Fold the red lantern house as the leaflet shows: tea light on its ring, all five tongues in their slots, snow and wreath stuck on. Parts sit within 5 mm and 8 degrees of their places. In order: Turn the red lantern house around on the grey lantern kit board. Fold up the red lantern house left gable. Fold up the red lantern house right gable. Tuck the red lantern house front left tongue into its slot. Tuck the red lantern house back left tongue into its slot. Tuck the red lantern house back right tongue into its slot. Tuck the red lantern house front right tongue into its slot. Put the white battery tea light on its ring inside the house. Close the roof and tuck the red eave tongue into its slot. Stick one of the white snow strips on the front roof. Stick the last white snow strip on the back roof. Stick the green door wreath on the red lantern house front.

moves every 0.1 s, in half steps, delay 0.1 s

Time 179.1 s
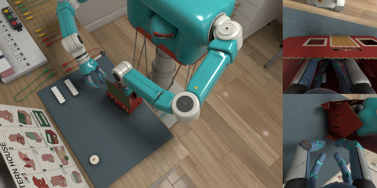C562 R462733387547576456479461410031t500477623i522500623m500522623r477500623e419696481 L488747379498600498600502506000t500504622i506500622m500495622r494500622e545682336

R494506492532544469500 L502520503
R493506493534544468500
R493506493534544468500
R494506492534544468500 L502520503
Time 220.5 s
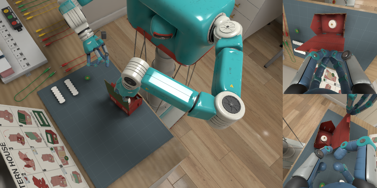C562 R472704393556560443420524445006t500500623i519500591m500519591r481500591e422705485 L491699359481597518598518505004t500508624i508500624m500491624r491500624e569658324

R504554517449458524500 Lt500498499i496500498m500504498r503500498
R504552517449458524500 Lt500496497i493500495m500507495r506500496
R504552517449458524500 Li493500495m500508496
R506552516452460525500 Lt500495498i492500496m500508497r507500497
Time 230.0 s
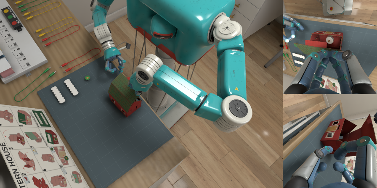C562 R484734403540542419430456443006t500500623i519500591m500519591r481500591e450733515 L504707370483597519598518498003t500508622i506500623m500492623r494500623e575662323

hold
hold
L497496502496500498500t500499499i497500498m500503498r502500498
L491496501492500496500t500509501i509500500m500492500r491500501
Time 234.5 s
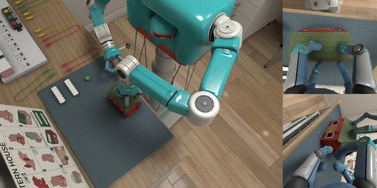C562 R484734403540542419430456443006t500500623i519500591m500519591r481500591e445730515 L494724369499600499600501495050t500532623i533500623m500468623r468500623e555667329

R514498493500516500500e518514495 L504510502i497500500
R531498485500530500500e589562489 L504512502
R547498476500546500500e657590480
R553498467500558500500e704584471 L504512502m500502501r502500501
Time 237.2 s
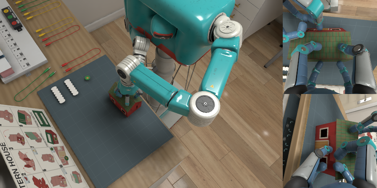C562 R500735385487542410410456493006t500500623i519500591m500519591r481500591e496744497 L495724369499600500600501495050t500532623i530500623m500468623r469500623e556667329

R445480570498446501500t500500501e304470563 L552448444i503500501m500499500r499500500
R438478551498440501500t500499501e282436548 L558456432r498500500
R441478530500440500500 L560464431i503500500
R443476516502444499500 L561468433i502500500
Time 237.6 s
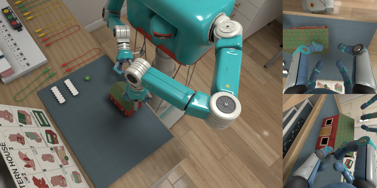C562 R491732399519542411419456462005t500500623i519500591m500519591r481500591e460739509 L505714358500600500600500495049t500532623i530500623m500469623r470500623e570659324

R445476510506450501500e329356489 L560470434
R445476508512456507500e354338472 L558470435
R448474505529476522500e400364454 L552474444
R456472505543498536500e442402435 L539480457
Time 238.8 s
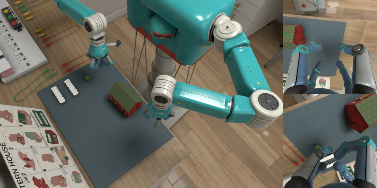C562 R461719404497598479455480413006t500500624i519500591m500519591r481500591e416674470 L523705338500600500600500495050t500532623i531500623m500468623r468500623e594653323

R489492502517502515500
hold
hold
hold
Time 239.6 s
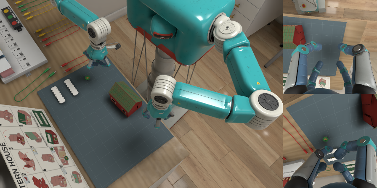C562 R458718404483598494456487411012t500495626i521500597m500520596r479500597e419669462 L523705338500600500600500495050t500532623i531500623m500468623r468500623e594653323

Rt500441496i565500510m500548522r435500510
Rt500460493i552500492m500535508r450500494
Rt500478493i528500487m500520499r474500489
Ri512500492
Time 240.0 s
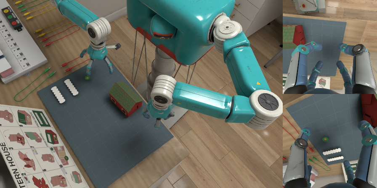C562 R458718404484598494456487411115t500436626i584500617m500564625r416500617e419669462 L523705338500600500600500495050t500532623i531500623m500468623r468500623e594653323

Ri505500496r494500495
Lt500501500i501500500m500499500r499500500
Ri501500499m500501500 Lt500512502i512500502m500488502r488500502
Rr498500499 Lt500538500i538500500m500462500r462500500
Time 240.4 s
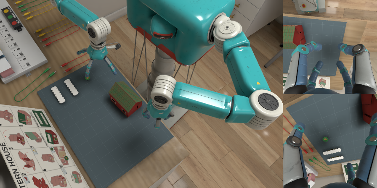C562 R458718404484598494456487411126t500428623i595500609m500572623r405500610e419669462 L523705338500600500600500495050t500532623i531500623m500468623r468500623e594653323

Lt500557489i558500489m500442489r442500489
Lt500557477i560500475m500440475r440500475
Lt500538474i542500473m500459473r459500473
hold
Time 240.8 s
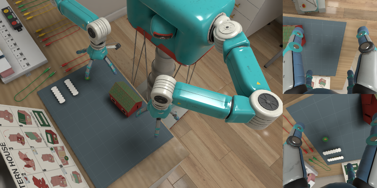C562 R458718404484598494456487411126t500427623i596500608m500573623r403500608e419669462 L523705338500600500600500495126t500586616i585500618m500416618r416500618e594653323

Lt500507492i508500491
Lt500504496
Lt500504496
Rt500501500m500499500 Li501500500m500497497r497500497
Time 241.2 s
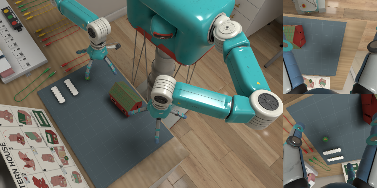C562 R458718404484598494456487411126t500427623i596500608m500573623r404500608e419669462 L523705338500600500600500495126t500604601i604500601m500398603r398500603e594653323

R485504496501508497500t500510500m500491500 Lt500492507i492500508m500505505r505500505
R458514484500518493500t500513500m500488500 Lt500488510i488500510m500509508r510500508
R428526471501528487500t500512500m500489499 Lt500490507i487500509m500512509r512500509
R408536463502536484500t500508500m500490499 Lt500500498i488500508m500511508r512500508
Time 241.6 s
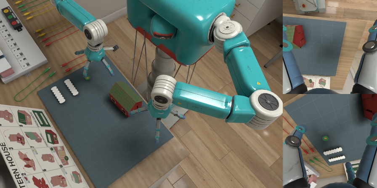C562 R454720403486599495450488414115t500436623i596500608m500565624r404500608e418670463 L523705338500600500600500495126t500594611i597500607m500402606r402500606e594653323

R399544459502542484500t500506500m500489500 Li490500507m500511507r511500507
R400552458502544484500t500505500m500488500 Lt500504495i495500504m500504502r504500503
R420554467501534487500t500505500m500488500 Lt500495502i496500503m500503502r505500503
R448552479500518493500t500506500m500488498 Lt500493505m500503502r503500502
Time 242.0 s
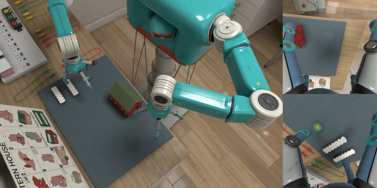C562 R434729394497600500426498433093t500445623i596500608m500552623r404500608e418676465 L523705338500600500600500495126t500593610i585500616m500414615r415500615e594653323

R475536491499506498500t500507500m500488494
R493514497498502501500t500508500m500488490 Lt500496503r501500501
Rt500508499m500488490 Lt500499500i497500501m500502501
Rt500508496m500490493 Lt500495503i490500505m500509505r508500505
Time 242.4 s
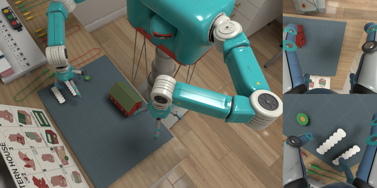C562 R426738391500600500421501439070t500453623i596500608m500537618r404500608e420680463 L523705338500600500600500495126t500586615i583500617m500416616r417500617e594653323

Rt500509493m500496497 Lt500498502i501500500m500501500r500500501
R501498502t500511490m500497499 Lt500496502i494500503m500507503r507500503
Rt500512492 Lt500500501i505500498m500496498r497500498
Rt500509497i499500501m500493497r501500501 Li503500498
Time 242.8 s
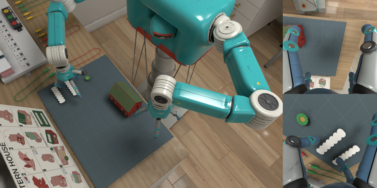C562 R426738391500600500421500439050t500465617i596500608m500528611r404500608e420680463 L523705338500600500600500495126t500582617i580500619m500421619r420500619e594653323

Rt500495504i501500500m500499500r501500500
Rt500496501 Lm500498499
Rt500500497 Lt500500499
Rt500505495r498500498
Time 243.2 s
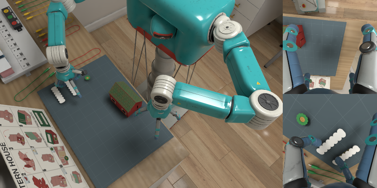C562 R426738391500600500421500439045t500467616i597500608m500526611r406500610e420680463 L523705338500600500600500495126t500583618i582500617m500418617r418500618e594653323

R500510500t500505497e500500500
R497530499t500505498i498500502m500490496r497500498
R497540502t500501500i499500501m500501500r496500497
R499538503m500502500
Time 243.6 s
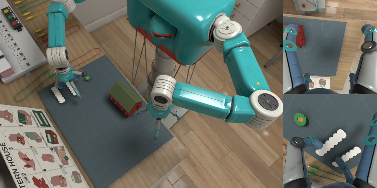C562 R426741391500600500421500439039t500473611i597500608m500525611r407500611e420681463 L523705338500600500600500495126t500583617i582500617m500417617r418500617e594653323

R501530502
R503520501m500502501
R502510499
R501504502
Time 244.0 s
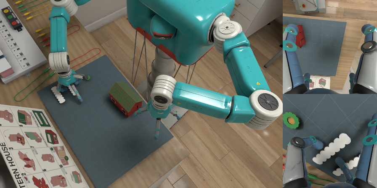C562 R426748391500600500421500439040t500473611i596500609m500527611r405500609e421685463 L523705338500600500600500495126t500583617i582500617m500417617r418500617e594653323

hold
hold
hold
Rt500506500m500495500r499500499
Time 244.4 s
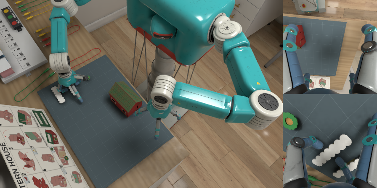C562 R426749391500600500421500439040t500473611i596500609m500527611r405500609e421685463 L523705338500600500600500495126t500583617i582500617m500417617r418500617e594653323

hold
Rm500495500
Rt500503500m500495500
Rt500503500m500495500
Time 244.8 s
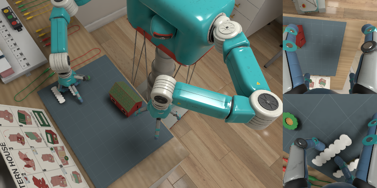C562 R426749391500600500421500439031t500478611i596500609m500522611r405500610e421685463 L523705338500600500600500495126t500583617i582500617m500417617r418500617e594653323

Rt500503500m500495500
Rt500503500m500495500
Rt500504500m500500499
Rt500504500m500500499
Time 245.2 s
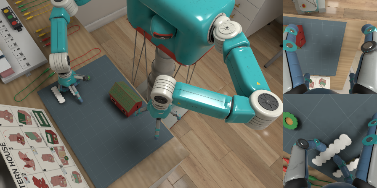C562 R426749391500600500421500439024t500481611i596500609m500519612r405500610e421685463 L523705338500600500600500495126t500583617i582500617m500417617r418500617e594653323

Rt500500499m500498499
Rt500501498i499500501m500494497r500500499
R500498500i497500503m500493497r502500502
Ri495500504r503500503
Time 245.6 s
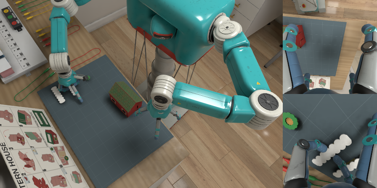C562 R426749391500600500421500439022t500483611i596500609m500519611r406500610e421685463 L523705338500600500600500495126t500583617i582500617m500417617r418500617e594653323

Ri495500504r503500502
Ri496500503r503500502
Ri496500503r503500502
Ri496500503r504500503
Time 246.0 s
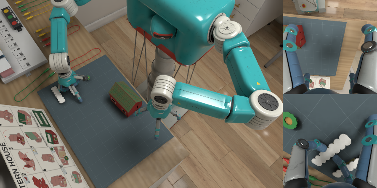C562 R426749391500600500421500439022t500482611i590500614m500518611r410500614e421685463 L523705338500600500600500495126t500583617i582500617m500417617r418500617e594653323

Ri496500503r505500503
hold
hold
R501492502r502500501
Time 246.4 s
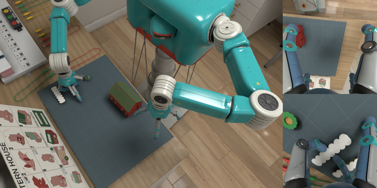C562 R426749391500600500421500439022t500482611i586500617m500518611r416500617e421685463 L523705338500600500600500495126t500583617i582500617m500417617r418500617e594653323

R501488502
R501482502
R501478502
R500474500
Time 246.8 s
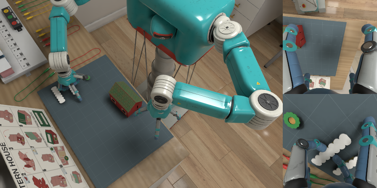C562 R426746391500600500421500439022t500482611i586500617m500517611r417500618e421684463 L523705338500600500600500495126t500583617i582500617m500417617r418500617e594653323

R500474500
R503482501
hold
R501496502
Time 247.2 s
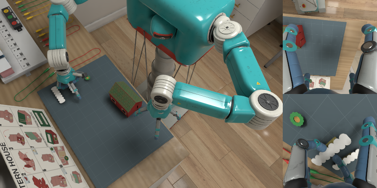C562 R426743391500600500421500439022t500482611i586500617m500517611r417500618e420682463 L523705338500600500600500495126t500583617i582500617m500417617r418500617e594653323

hold
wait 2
R514472503496498505500
R528442506492498510500
R540414507487498513500
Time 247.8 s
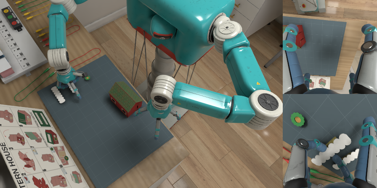C562 R428739391498600498421497438022t500482611i586500617m500517611r417500618e419680465 L523705338500600500600500495126t500583617i582500617m500417617r418500617e594653323

R552402509485498517500e484450513
R570410508483496521500
R590432512481496525500
R607456513479496526500
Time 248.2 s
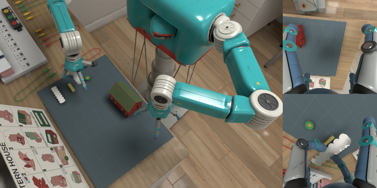C562 R440721392484598486424479438022t500482611i586500617m500517611r417500618e417671465 L523705338500600500600500495126t500583617i582500617m500417617r418500617e594653323

R614470513479496526500t500504498m500496498
R618478511479496526500
R620478511478496524500e550460419
R619480512478496524500e566420408
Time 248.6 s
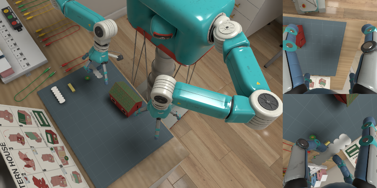C562 R460715395469591471431458441022t500482611i586500617m500518611r417500618e422670457 L523705338500600500600500495126t500583617i582500617m500417617r418500617e594653323

R618480511479496526500e596400398
R614490494483498521500e617410401
R607504473487498516500e626442414
R589522446e608488435
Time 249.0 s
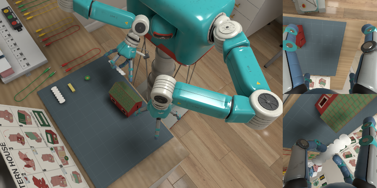C562 R485712395454578457443437447022t500482611i586500617m500518612r417500618e441652436 L523705338500600500600500495126t500583617i582500617m500417617r418500617e594653323

R569534430
R536538435499500498500
R511538455
R497522478
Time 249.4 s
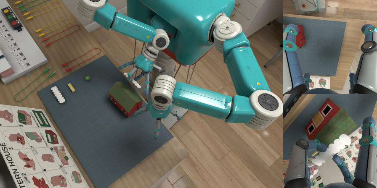C562 R500718383452575455445434449022t500482611i586500617m500518612r417500618e460653425 L523705338500600500600500495126t500583617i582500617m500417617r418500617e594653323

R498506494
hold
hold
R496510498498498504500
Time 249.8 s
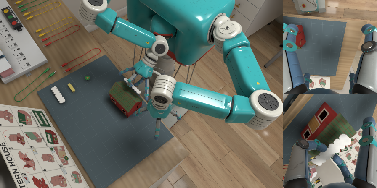C562 R499722380452575454445434449022t500482611i586500617m500518612r417500618e460655425 L523705338500600500600500495126t500583617i582500617m500417617r418500617e594653323

R494524494497496507500e500522500
R492526491498496504500e496528501
R490518492
R491510494
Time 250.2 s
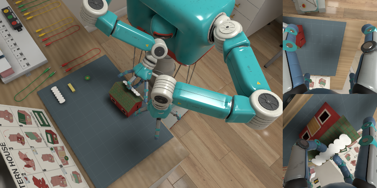C562 R498726378451573452448432449022t500482611i586500617m500518612r417500618e460660425 L523705338500600500600500495126t500583617i582500617m500417617r418500617e594653323

R494506494
R498504497
R499502498
R499500498
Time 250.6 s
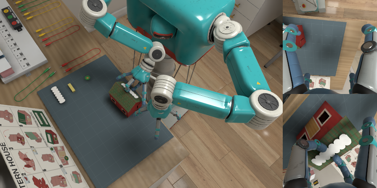C562 R496728377451573452448432449022t500482611i586500617m500518612r417500618e459661425 L523705338500600500600500495126t500583617i582500617m500417617r418500617e594653323

R499500498
hold
hold
hold
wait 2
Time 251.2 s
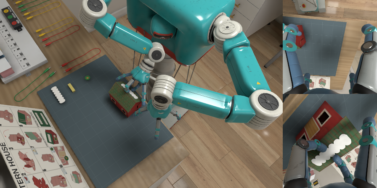C562 R496729376451573452448432449022t500482611i586500617m500518611r417500618e459661425 L523705338500600500600500495126t500583617i582500617m500417617r418500617e594653323

hold
R498500501
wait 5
R499500498
hold
hold
R498502501
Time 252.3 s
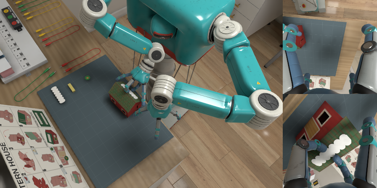C562 R496729376451573452448431449022t500483611i586500617m500518611r417500618e459661425 L523705338500600500600500495126t500583617i582500617m500417617r418500617e594653323

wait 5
R500498500
hold
hold
Rt500502499m500494497
R501498502
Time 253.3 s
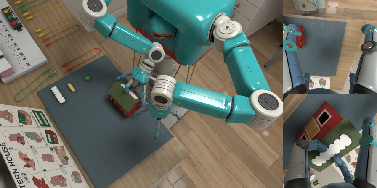C562 R496729376451573452448432449022t500483611i586500617m500519611r417500618e459661425 L523705338500600500600500495126t500583617i582500617m500417617r418500617e594653323

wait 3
Rt500501499m500496498
R500500500m500499500
Rt500499500m500501500
Rt500497500m500503500
Rt500496500m500504500
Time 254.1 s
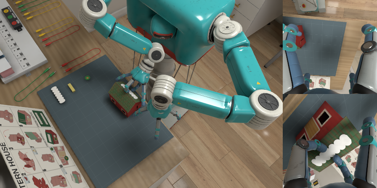C562 R496729376451573452448432449023t500482611i586500617m500519611r417500618e459661425 L523705338500600500600500495126t500583617i582500617m500417617r418500617e594653323

Rt500495500i501500500m500505500r499500500
Rt500492501i505500496m500508500r493500496
Rt500492501i506500495m500508500r491500494
Rt500493501i505500496r492500494
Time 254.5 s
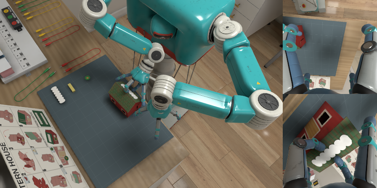C562 R496729376451573452448432449035t500476611i587500616m500525611r413500616e459661425 L523705338500600500600500495126t500583617i582500617m500417617r418500617e594653323

Rt500495501m500502501r494500495
Rt500497501i508500493m500499501r495500495
Rm500498500r497500497
Rt500501500i504500497m500495498r502500502
